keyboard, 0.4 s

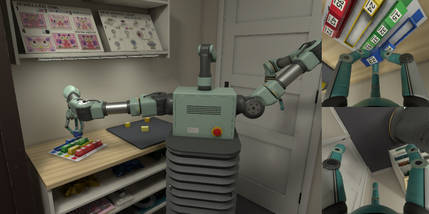R 622 345 1301, 0 100 0, -98 0 19, 142, tips 0 -82 147, 71 41 147, -71 41 147. L -524 490 1320, 1 100 0, -74 0 -67, 28, tips 0 21 145, 19 -11 146, -20 -11 146. Base. Camera 584, 0 25 97, 100 1 0

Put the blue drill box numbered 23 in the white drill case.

L> a42 f9 s34 q13 x15
